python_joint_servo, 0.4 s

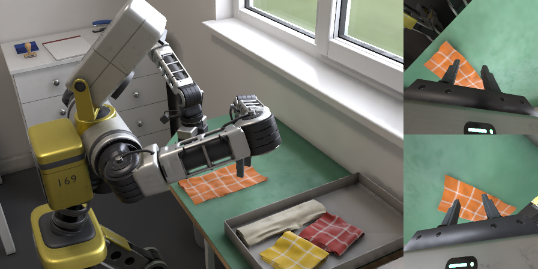R joints 107 21 -111 96 -73 73 120, 436 -54 67, -2 3 -100, -78 -63 0, 50. L joints 115 28 -115 123 101 -66 37, 335 72 68, 2 -3 -100, 78 63 0, 50. Torso joints 301. Base. Camera -151 -1078 875, 35 79 -50, 90 -43 -5
right.servo_j([1.868, 0.372, -1.945, 1.669, -1.281, 1.269, 2.087])
right.gripper.move(0.050)
left.servo_j([2.009, 0.489, -2.015, 2.144, 1.770, -1.151, 0.646])
left.gripper.move(0.050)
torso.move(0.301)
base.move(0.000, 0.000, 0.000)

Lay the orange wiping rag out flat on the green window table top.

right.servo_j([1.890, 0.428, -1.972, 1.771, -1.286, 1.220, 2.355])
left.servo_j([1.984, 0.488, -2.015, 2.080, 1.769, -1.144, 0.355])
